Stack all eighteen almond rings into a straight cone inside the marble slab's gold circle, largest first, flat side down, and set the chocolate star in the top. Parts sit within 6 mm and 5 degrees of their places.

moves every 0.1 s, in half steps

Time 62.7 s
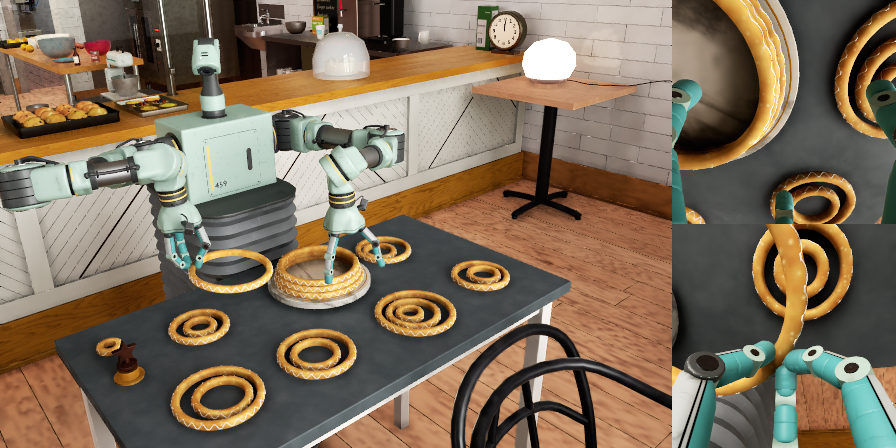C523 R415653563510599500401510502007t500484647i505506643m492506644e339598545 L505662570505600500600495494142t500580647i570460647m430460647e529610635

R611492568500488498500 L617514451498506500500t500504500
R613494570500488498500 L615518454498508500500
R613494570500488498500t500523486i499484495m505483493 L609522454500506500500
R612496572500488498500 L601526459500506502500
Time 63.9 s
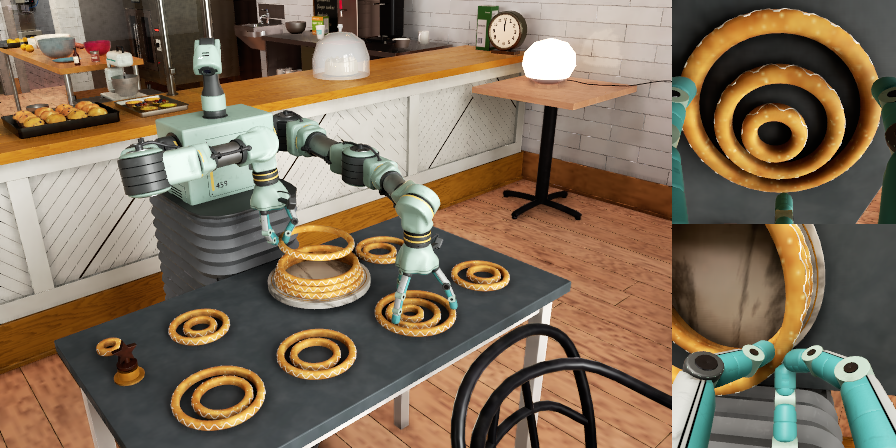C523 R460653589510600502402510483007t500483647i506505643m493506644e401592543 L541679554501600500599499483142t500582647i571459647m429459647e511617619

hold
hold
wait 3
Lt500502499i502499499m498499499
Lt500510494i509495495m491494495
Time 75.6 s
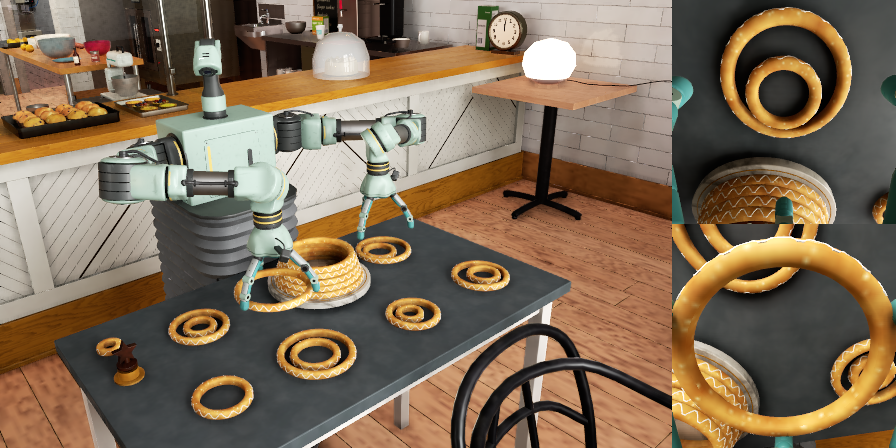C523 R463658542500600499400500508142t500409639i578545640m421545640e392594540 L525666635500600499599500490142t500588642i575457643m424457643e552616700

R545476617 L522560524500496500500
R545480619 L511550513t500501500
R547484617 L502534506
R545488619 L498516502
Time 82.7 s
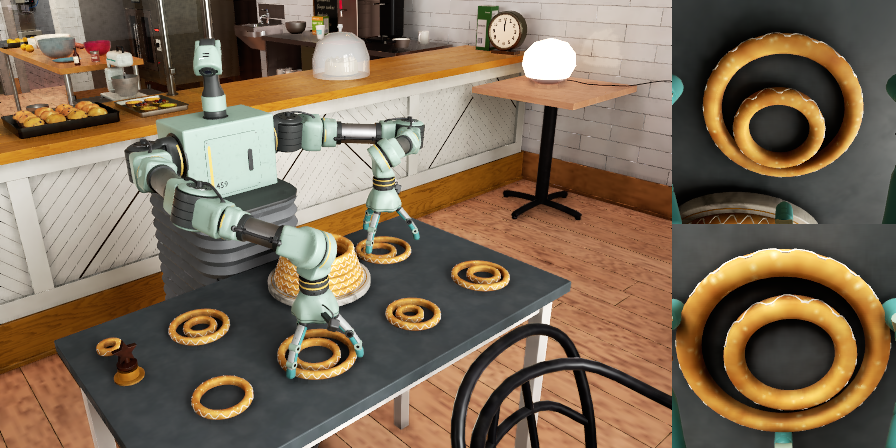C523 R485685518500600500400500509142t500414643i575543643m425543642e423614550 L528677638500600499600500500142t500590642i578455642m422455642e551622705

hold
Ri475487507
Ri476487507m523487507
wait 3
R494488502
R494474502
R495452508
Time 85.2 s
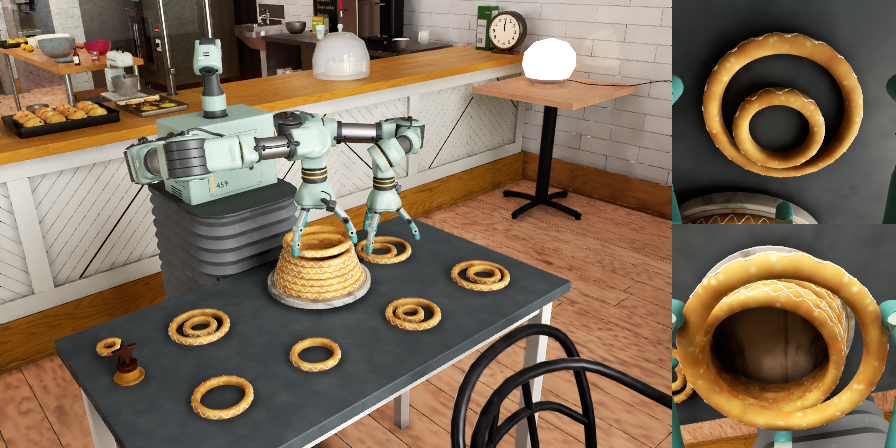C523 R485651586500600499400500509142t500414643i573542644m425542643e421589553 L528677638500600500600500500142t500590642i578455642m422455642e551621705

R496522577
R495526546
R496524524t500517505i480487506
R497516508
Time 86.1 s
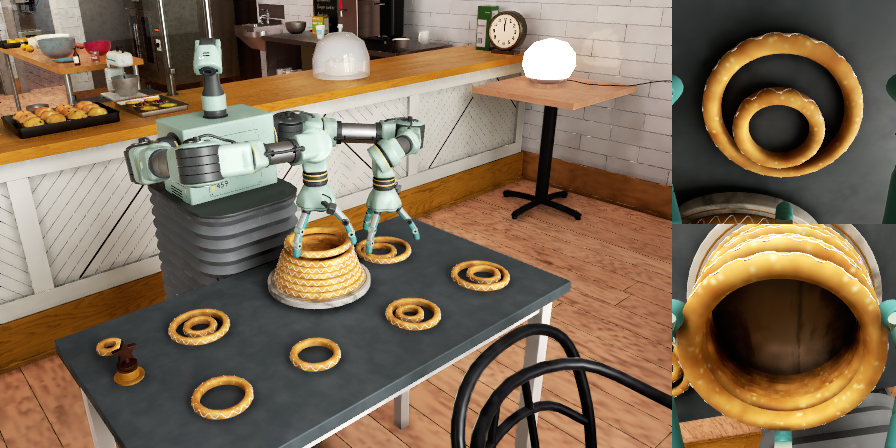C523 R484657594500600500400500509142t500414643i573542644m425542643e426593555 L528677638500600499600500500142t500590642i578455642m422455642e551622705

R498508496t500504501i495497502m505497502 L498538500t500495502i497502502m504502502
R498504498t500499500i501500500m499500500 L498532500t500496502i498501501m502501502
Rt500498500i502501500m498501500 L496520502500500500500i497502501m503502501
Rt500497499i502501500m498501500 L496510500t500494503i491505504m509505504
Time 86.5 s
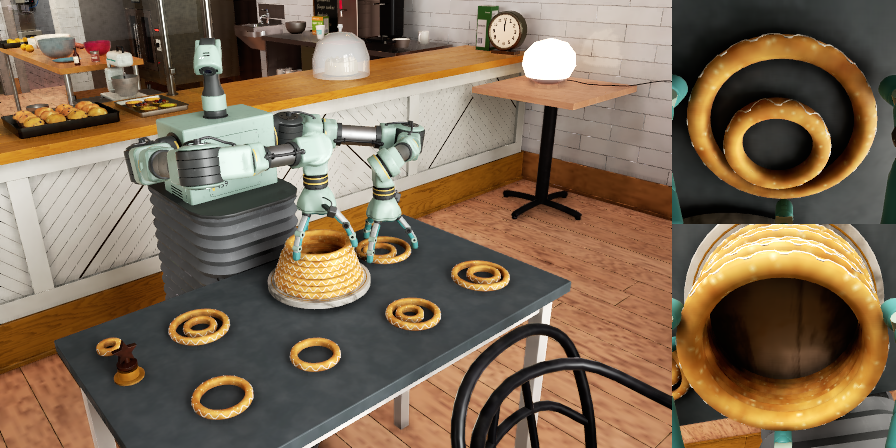C523 R485658593500600500400500509142t500412643i576543643m423543642e426594555 L529684638500600500600500501142t500586644i575457643m424457644e551625704

Rt500497498i502502499m498502499 Lt500498502i499501502m503502503
Rt500493494i507504495m494504495 L498500500t500498502i500500501m501501502
Rt500492495i508505494m493505494 L498500500t500501500i492505504m507504503
Rt500495497i505504495m495503496 Lt500493502i482510506m517510505
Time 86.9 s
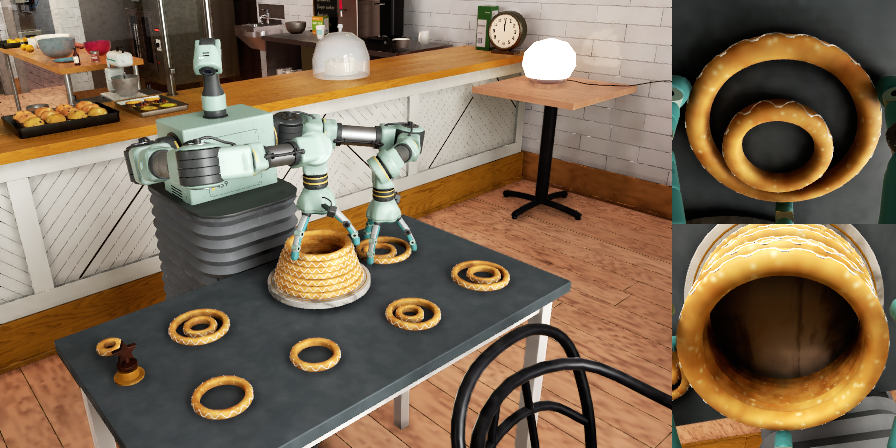C523 R485658594500600500400500509142t500405638i582547639m418547639e426594555 L528684638500600500600500501142t500584646i573458645m428459646e551625704

Ri502502498 Lt500486503i473515506m526514505
Rt500501501m501500500 Lt500482505i471515506m528515506
Rm501500500 Lm527514505
R496496500
R496486500 L498488502
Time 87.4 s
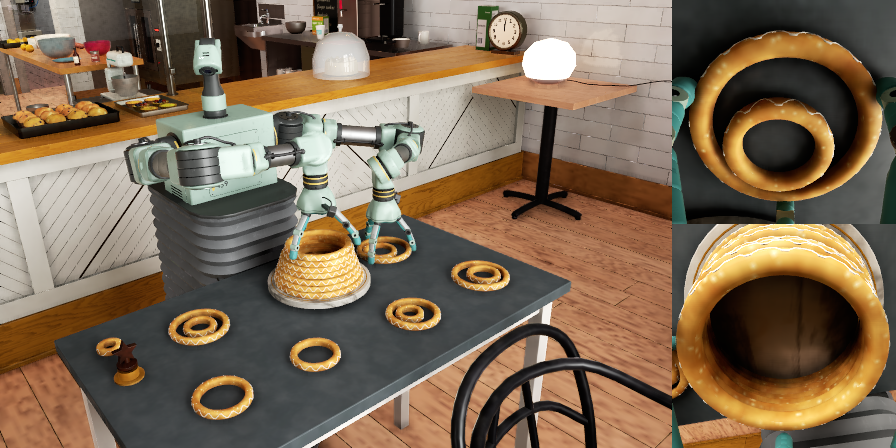C523 R484658594500600500400500509142t500404638i584549637m417548637e426594555 L528684638500600500600500501142t500582646i570461646m430461647e551625704

R496472500 L498474500t500484504i473514505
R487458493 L494450496
R475450484500498498500 L487428489
R452456467 L474406478
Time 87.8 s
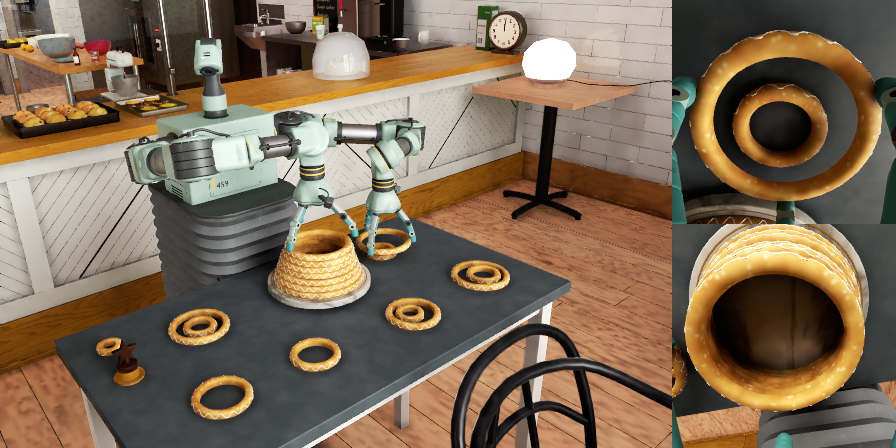C523 R482651592500600500400500508142t500404638i584549637m417548637e424590554 L528675637500600500600500501142t500582646i570462646m430462647e551622703

R432468453t500506504i495497504m502499503 L465396466
R415484440t500513508i489493508m509495507 L457398461
R407492435t500513508i489493508m510494508 L455408457
R405502435t500508504i493496504m508495505 L453420455
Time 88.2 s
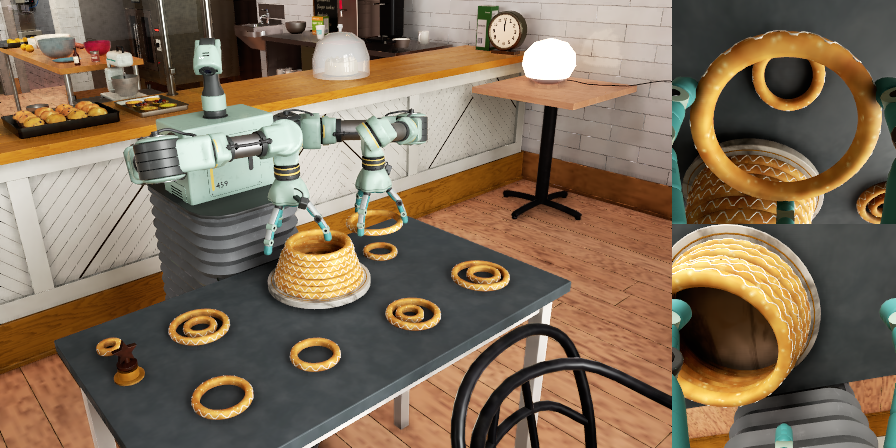C523 R467648581501600500400501508142t500416646i574543645m425544644e409587547 L520658630500600500600500501142t500582646i570462646m430462647e552613692

R407510437t500502500i495497502m507496503 L450432451t500483504i474512505
R407520437t500498499i498499502m504498502 L446444446
R405530433t500499500i497499501 L442456442
R403540431t500502501i498499501m502499501 L435466437
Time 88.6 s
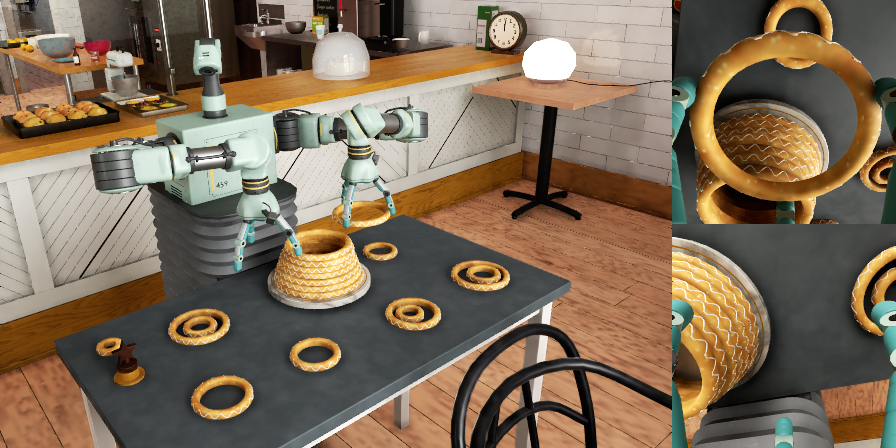C523 R451653569501600500400501508142t500416646i570541646m429541646e389589541 L511649620500600500600500501142t500582646i570461646m430462647e550607677

R403548433t500504502i492496503m508495503 L431476433
R405556435t500511504i484491505m517490505 L424484425
R407562437t500501500i501500499m499501499 L420490420
R409566436 L418498418
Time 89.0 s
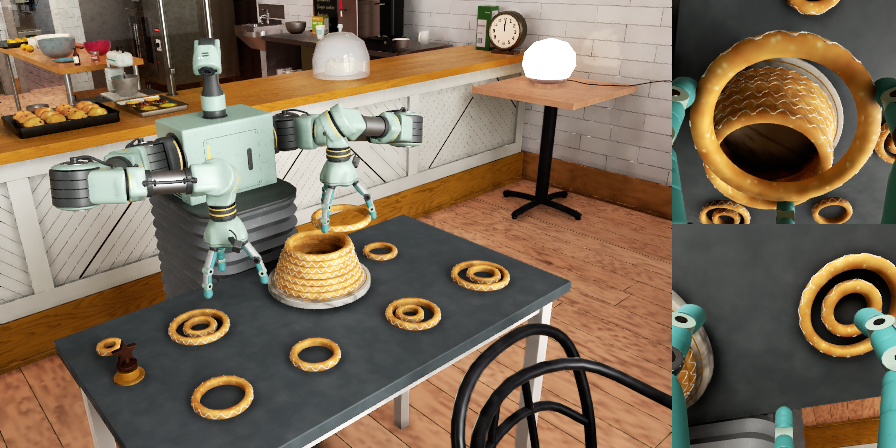C523 R434663557501600500400501508133t500422648i563536649m437537649e368596538 L497646606500600501600500501142t500582646i570461646m430462647e544605658

R413566440t500496498m491505497 L420506422
R424560447 L433516435
R437550458 L450524451
R456534471i501501500 L472526474
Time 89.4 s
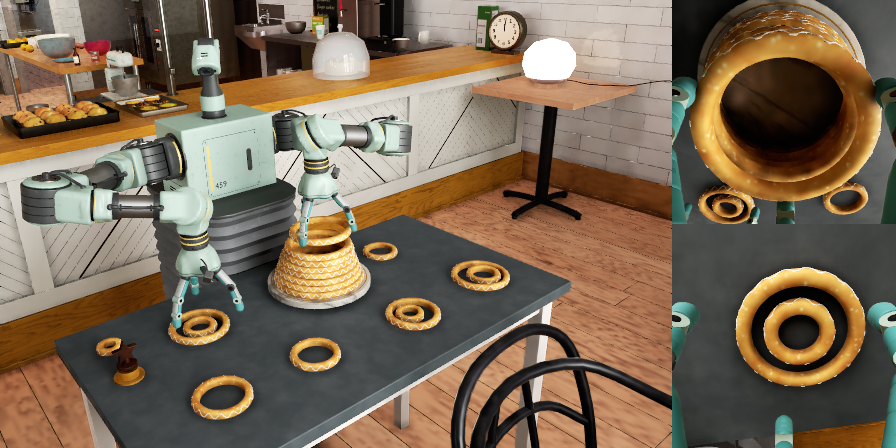C523 R420674548501600500400501508142t500420646i569540646m431540647e352604540 L485650594501600501600499501142t500582646i570461646m430462647e535606642

R473520482 L487524491
R487508491 L498514500
hold
hold
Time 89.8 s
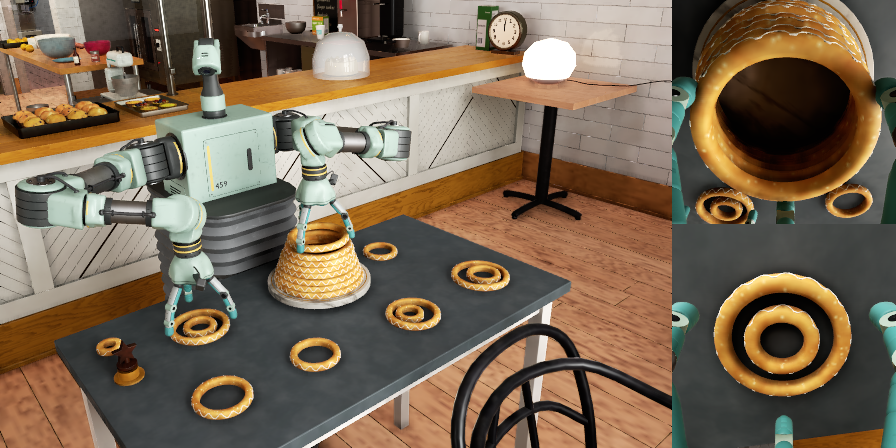C523 R417677546500600500400500508142t500420646i570540646m431540647e348606541 L484653593500600500600500501142t500582646i570461646m430462647e534609641

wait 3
R502496504 Li475512505m527514505
R504496506 L502498504
hold
R502498504
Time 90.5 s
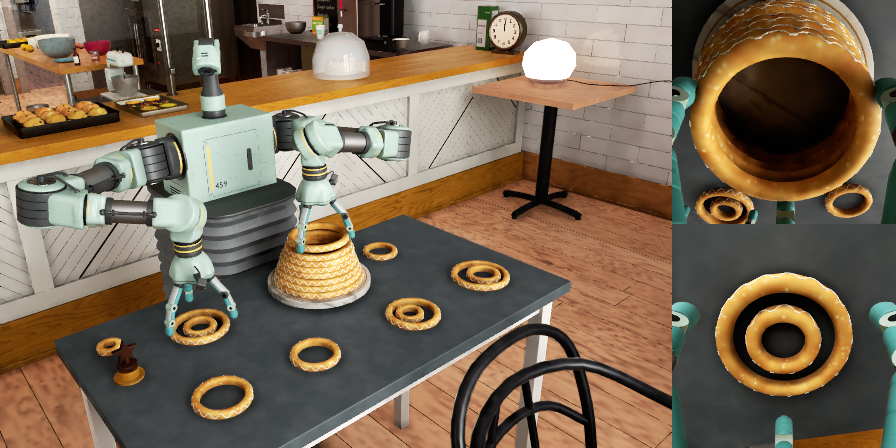C523 R418676546500600500400500508142t500420646i570540646m431540647e348605541 L485653593500600500600500501142t500582646i570461646m430462647e534609641

L500496504
hold
hold
L498502504
L496508504t499487504i482508505m520510505
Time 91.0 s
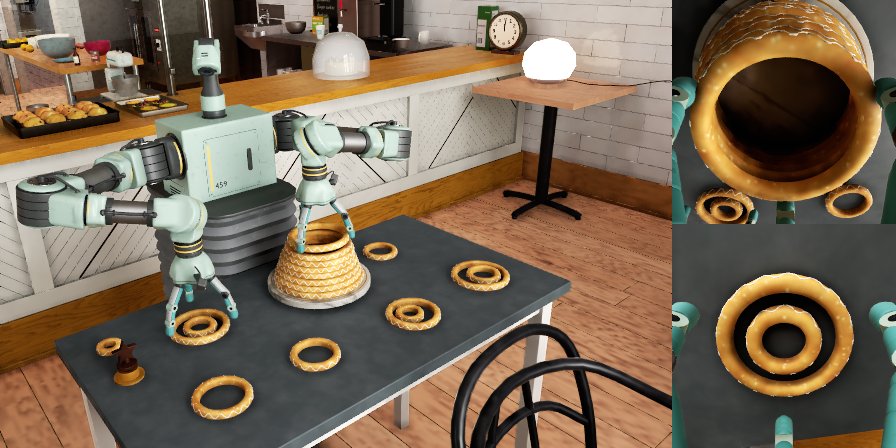C523 R418677546500600500400500508142t500420646i570540646m431540647e349606541 L485653594500600500600500501142t500582646i570461646m430462647e534609641

L498508504t500496501i494503502m507503502
L498504502t500501500i501500500m499500500
L500500502t500502500i501499500m498499500
L500496502t500503500i502499500m498499500
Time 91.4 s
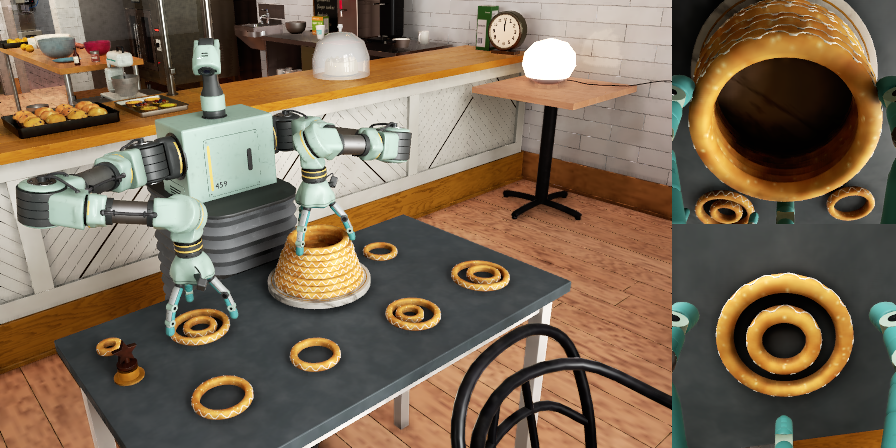C523 R418677546500600500400500508142t500420646i570540646m431540647e349606541 L484654594500600500600500501142t500585645i573460645m427460646e534610641

L500486504t500503498i502498499m497498499
L502474504498502500500t500508495i507495495m493495495
L508458503t500506496
L520450505i504497497m496496497
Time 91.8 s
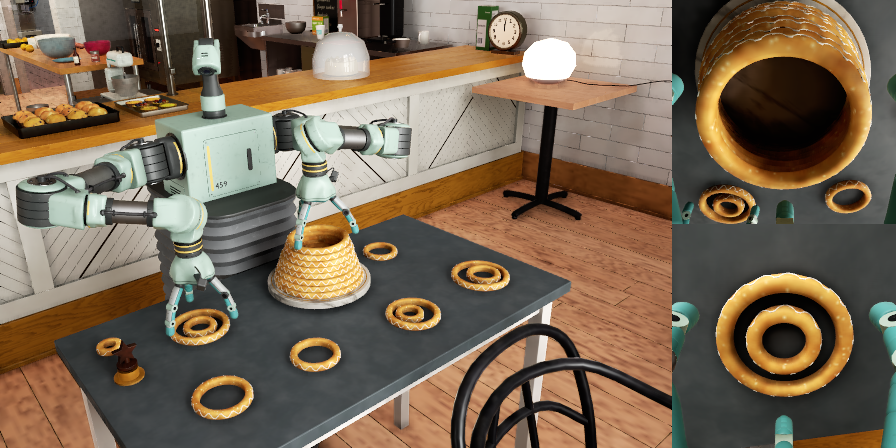C523 R418677546500600500400500508142t500420646i570540646m431540647e349606541 L485649594500600500600500500142t500591641i579455642m422456642e534607641

L544454505500502500500
L569468507t500493504i496502503m505502503
L591488505500502500500t500493504
L601502507500502500500i495502503
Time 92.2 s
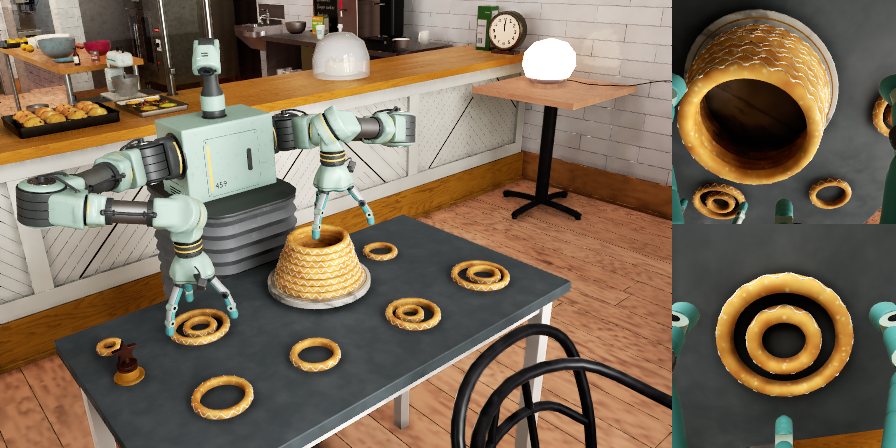C523 R418677546500600500400500508142t500420646i570540646m431540647e349606541 L498645594500600500600500499142t500586645i576457644m425457644e538602648

L611516508500502500500t500497501i495502502m506503503
L617526508500502500500t500499500i498501501m501501501
L619534507t500497501i493504503m507504503
L619538507500502498500t500502499i501499499m499500499
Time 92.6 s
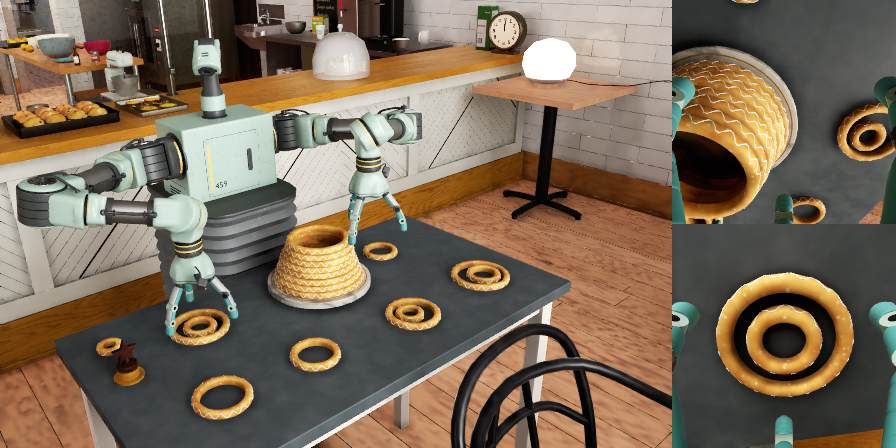C523 R418677546500600500400500508142t500420646i570540646m431540647e349606541 L519650595499600500600501498142t500583646i571459646m430460646e543603658

L619540507500504498500t500502500i502499500m498499499
L619542509i503498499
L619542507
L617542508498502498500
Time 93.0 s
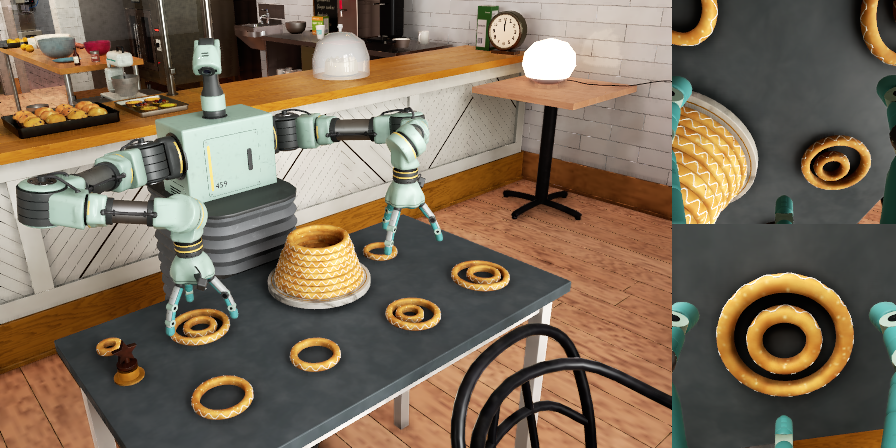C523 R418677546500600500400500508142t500420646i570540646m431540647e349606541 L541658595500600501600500496142t500586645i573457645m427458645e546606665

L617544508
L617544508
L617544508500502500500
L615542508
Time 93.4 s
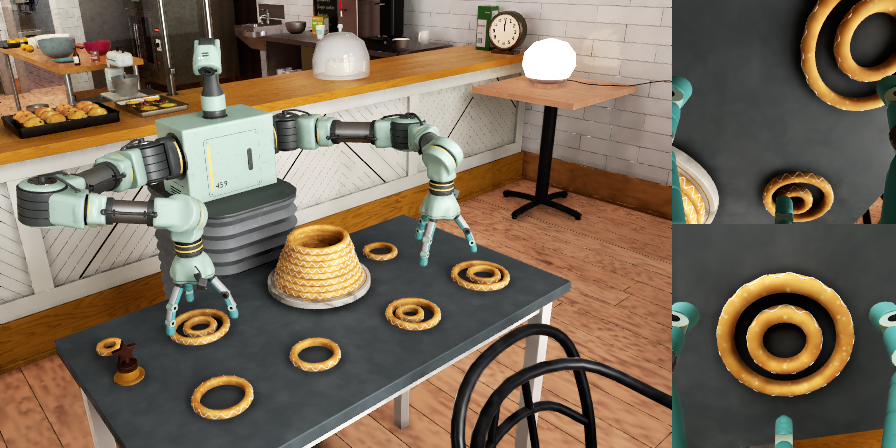C523 R418676546500600500400500508142t500420646i570540646m431540647e348606541 L562666596499600500600501494142t500586645i573457645m427458645e547609666

L613542506500504498500
L611540506
L597536505
L579528504498502498500
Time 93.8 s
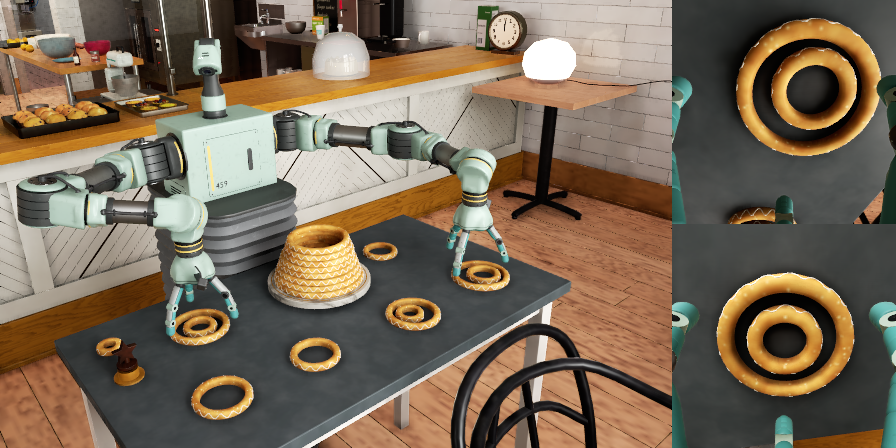C523 R418677546500600500400500508142t500420646i570540646m431540647e348606541 L582674597499600500600501493142t500586645i573457645m427458645e544613658

L554518504
L532510504
L514504503
hold
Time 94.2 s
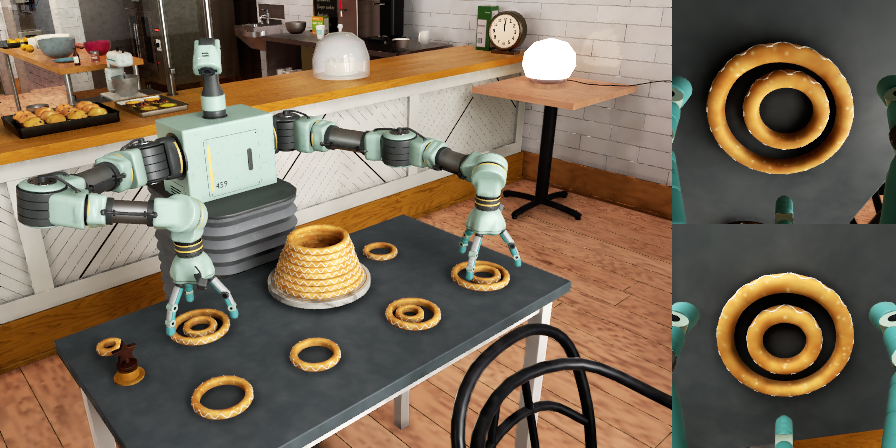C523 R418677546500600500400500508142t500420646i570540646m431540647e348606541 L588676597500600500600500492142t500586645i573457645m427458645e539615648

hold
hold
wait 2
L492514505t500499500
L488528505t500498501i499501501m501500501
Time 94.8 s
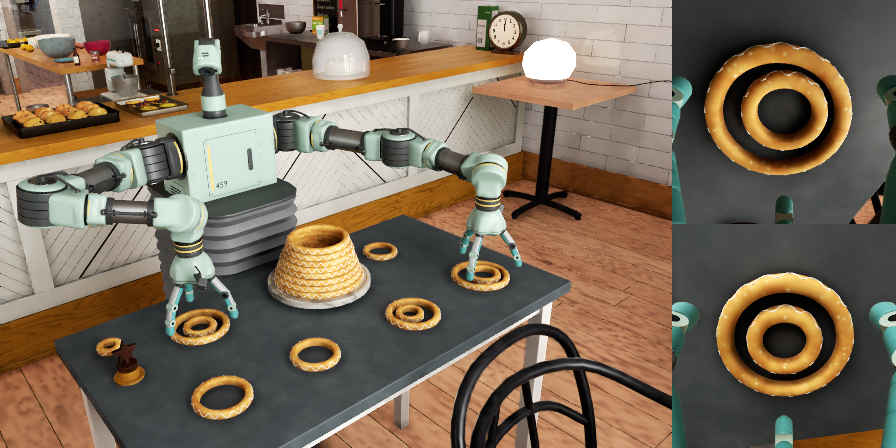C523 R418677546500600500400500508142t500420646i570540646m431540647e348606541 L588677596500600500600500492142t500585645i573457645m427458645e539615648

L488536505
L492532505t500497501i497502501m503502501
L496520504500500500500t500494502i494504503m506504503
L496510504t500496501i497502501m504502501
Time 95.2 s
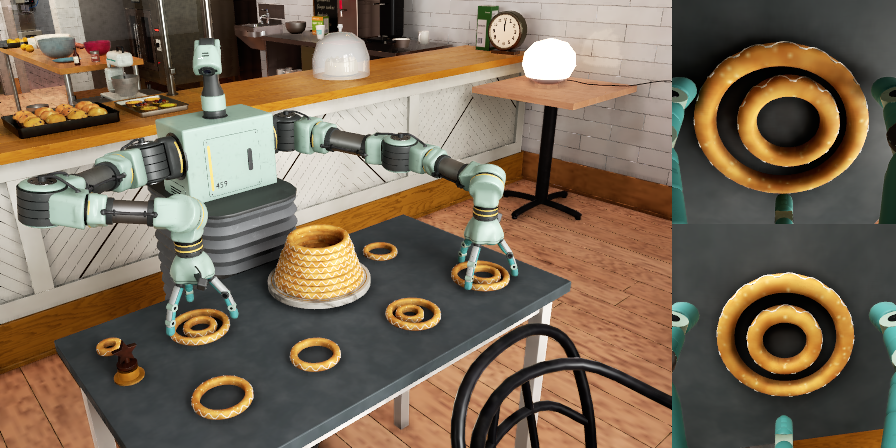C523 R418677546500600500400500508142t500420646i570540646m431540647e348606541 L587683596500600500600500492142t500581647i570459647m430459647e539619649

Lt500497500i496502500m504502500
L494500504t500497499i501500499
Lt500497499i501499500m498499500
Lt500497499
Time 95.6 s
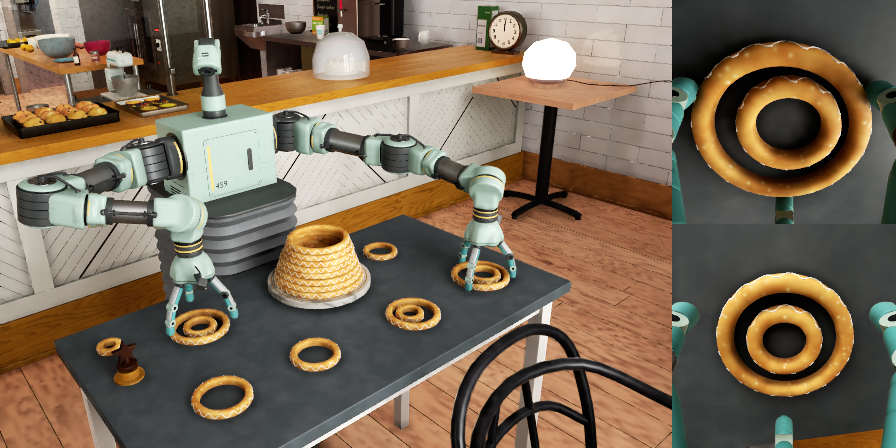C523 R418677546500600500400500508142t500420646i570540646m431540647e348606541 L587684596500600500600500492142t500577647i571460646m431461646e539619648

L496498506t500500501i497501501m503501501
Lt500494502i487507503m513507503
Lt500487503i478512505m522513504
Lt500482503i474515505m527515504
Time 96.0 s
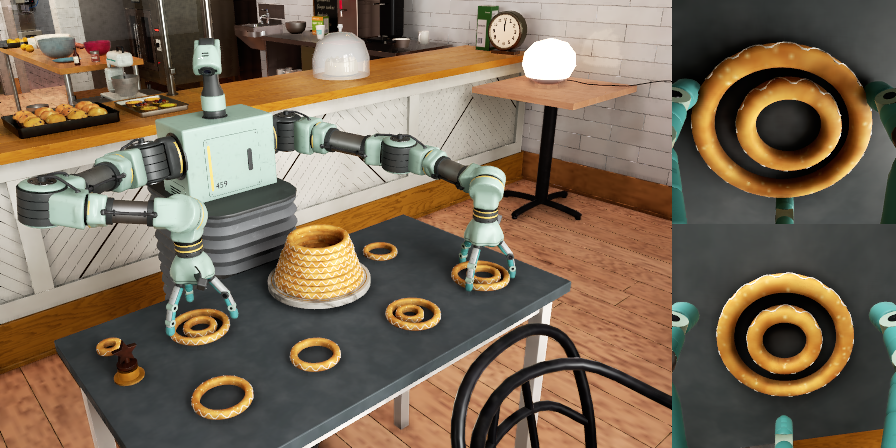C523 R418677546500600500400500508142t500420646i570540646m431540647e348606541 L587684596500600500600500492136t500575647i567462647m434463647e539619648

Lt500482503i475514505m526513504
L494492504
L494480504
L490462505
L482444503m524514504
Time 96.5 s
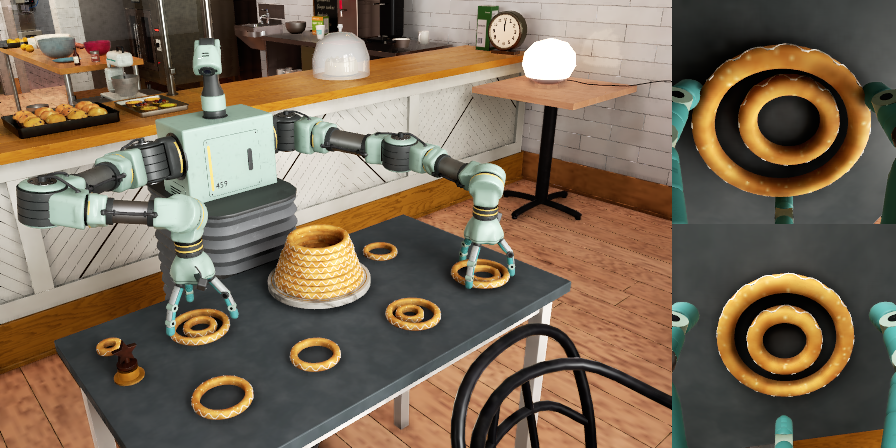C523 R418677546500600500400500508142t500420646i570540646m431540647e348606541 L587681596500600500600500492135t500574648i567462647m435462647e540618650

L464434503
L438432502
L414434502
L396436500e519478545
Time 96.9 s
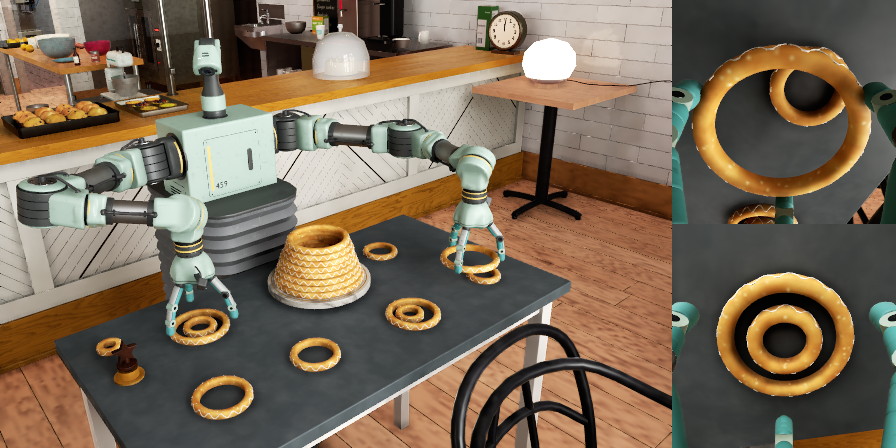C523 R418677546500600500400500508142t500420646i570540646m431540647e348606541 L578670596501600500600499492135t500574648i567462647m435463648e545611660

L386438498
L381440497
L379440497
L379442497
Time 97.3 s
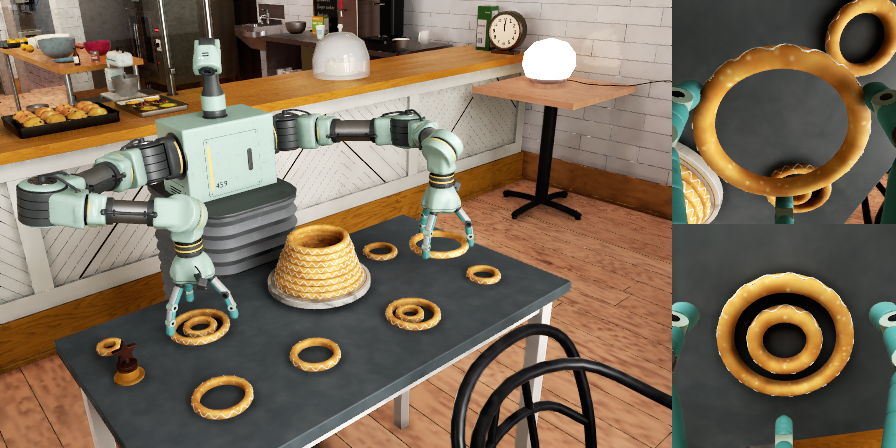C523 R418677546500600500400500508142t500420646i570540646m431540647e348606541 L557659596501600500600499492135t500574648i567462647m435463648e547607666

L380442499
L380444499
L379448497
L377454497m523515504
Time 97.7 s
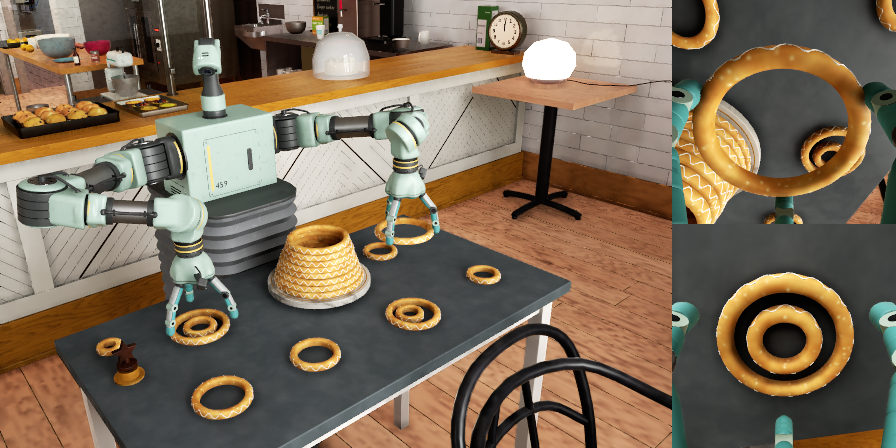C523 R418677546500600500400500508142t500420646i570540646m431540647e349606541 L536650595501600500600499492135t500574648i567462647m435463648e546602665

L377460497
L377466497
L380474499
L384482498
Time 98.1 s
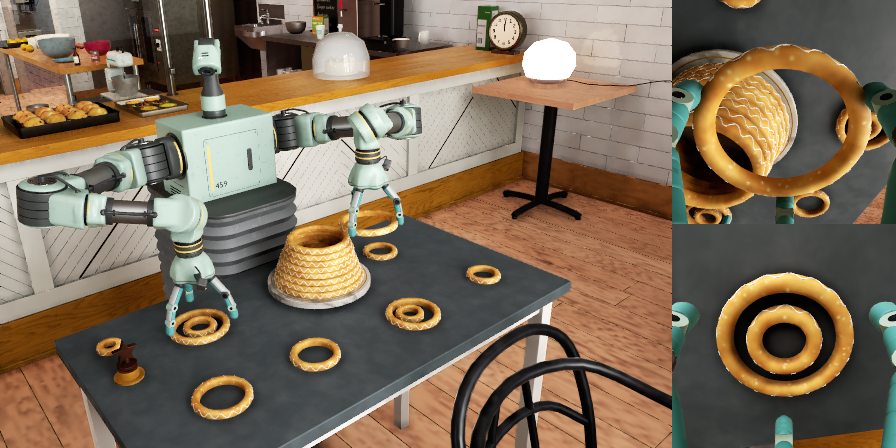C523 R418677546500600500400500508142t500420646i570540646m431540647e349606541 L513644595501600500600499492135t500574648i566462648m434463648e542599657

L386490498
L384500498
L392510500
L408520499
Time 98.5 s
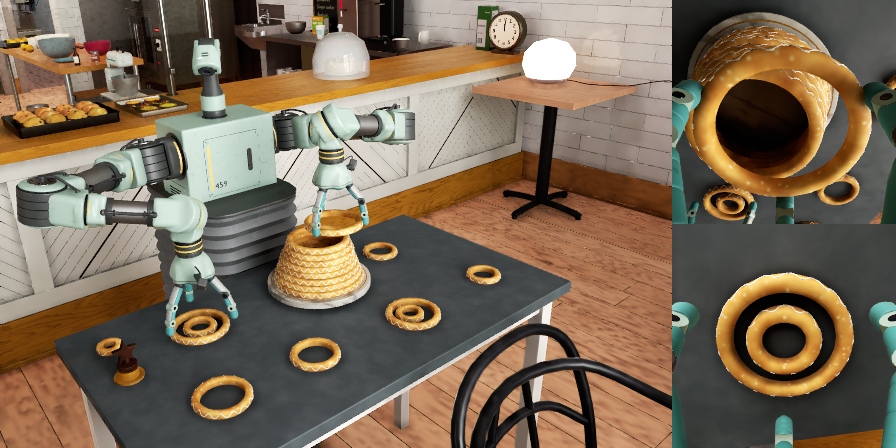C523 R418677546500600500400500508142t500420646i570540646m431540647e349606541 L493644594501600500600499492135t500574648i566462648m434463648e537600646

L438526500
L466526502
L488518503
hold
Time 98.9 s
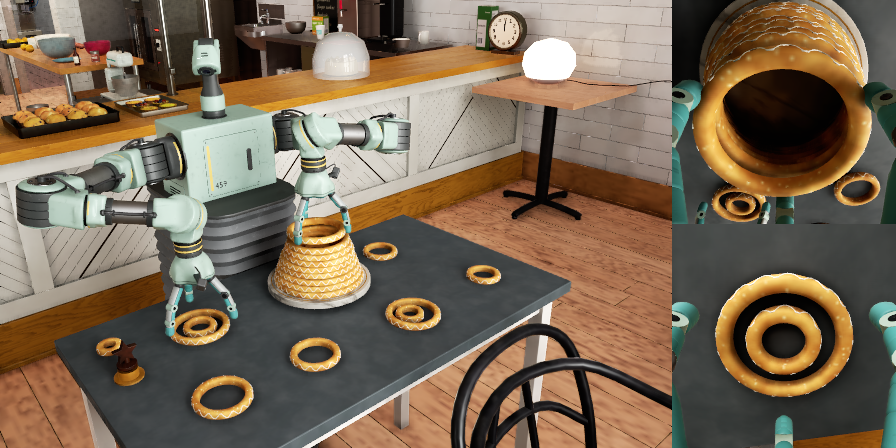C523 R418677546500600500400500508142t500420646i570540646m431540647e349606541 L484648594500600500600500492135t500574648i566462648m434463648e534605641

hold
Li478514504
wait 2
R498512502t500501500i499500500 L502502502
R498528504500502502500m501500500 L504506502t500487503i483510504m518511504
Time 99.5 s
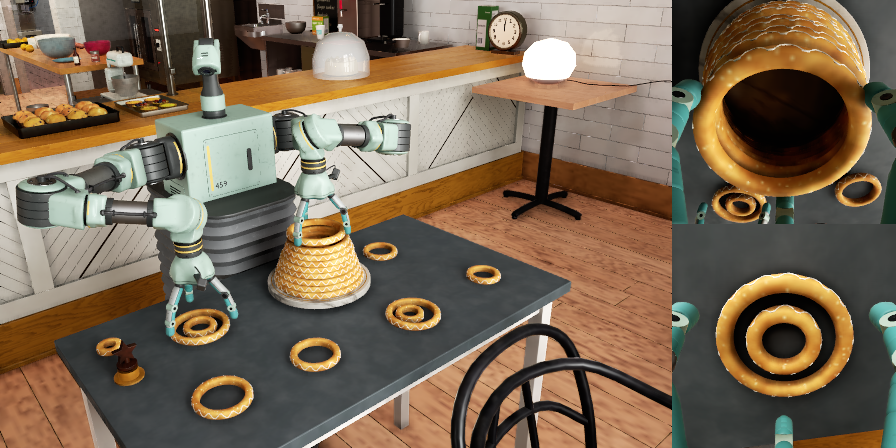C523 R418677546501600500400501508142t500420646i570540646m431540647e349606541 L484649594500600500600500492135t500575648i567462648m434463648e534605641

R498536504t500505501i494496502m506497502 L504508502t500496501i494503502m506504502
R500530504t500503500i497498500m503498500 Lt500501500i501500500m499500500
R500518502t500503501i495497501m504497501 Lt500502500i502499500m498499500
R500508502t500508502i490494503m510494503 Lt500503500i502498500m498498500
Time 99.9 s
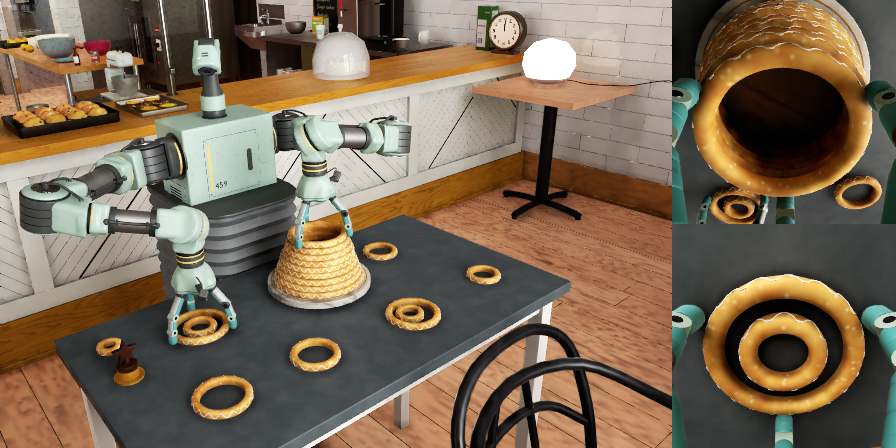C523 R418683546500600500400500509135t500424647i565537647m435538648e350609540 L485650593500600500600500492140t500577647i569461647m432462647e534606641

R498502502t500503499i497498499m502499499 Lt500503500i503498499m497498500
R500502502t500501499i503502499m497502499 Lt500508498i506496497m494496498
Rt500502500i494498501m505498501 Li504497498m496497498
Rt500510503i484492504m516491504 Lt500504498m497497498
